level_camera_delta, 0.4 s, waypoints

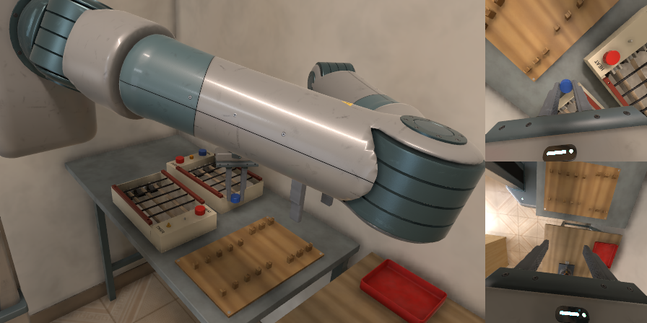R 166 425 648, 0 100 0, 76 0 65, 88. L 10 646 1025, 1 100 0, -99 1 -12, 31. Base. Camera 725, 2 45 89, 100 -5 0

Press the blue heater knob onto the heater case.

R500500500 L365471403500537501469 B500500500
